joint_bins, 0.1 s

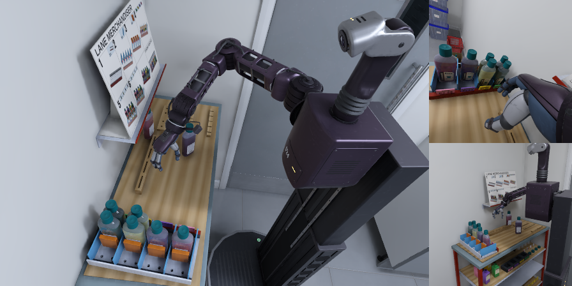R joints 87 59 -106 114 72 -38 34, 462 -133 233, -15 16 -98, 85 53 -4, 56, tips 13 5 105, 20 73 106, 5 73 105, -8 34 56, -17 32 50. Torso joints 856. Base. Camera 447 432 954, -15 -66 -73, -99 10 12

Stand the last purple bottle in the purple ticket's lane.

127 139 128 124 152 128 93 178 128 128 128 128 128 128 128 128 128 128 128 128 128 128 128 128 128 128 128
